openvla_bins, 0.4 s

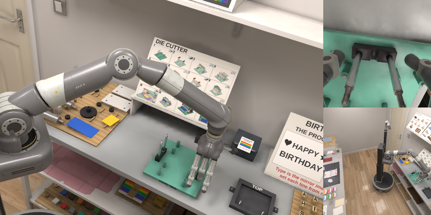R 174 251 1279, -14 80 59, -34 52 -78, 92, tips 0 -61 176, 30 120 161, 0 53 178, -30 120 161. Camera 1011, 15 -78 -60

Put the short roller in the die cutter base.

130 89 102 128 128 128 145 128 132 128 128 129 128 128 128 128 128 128 128
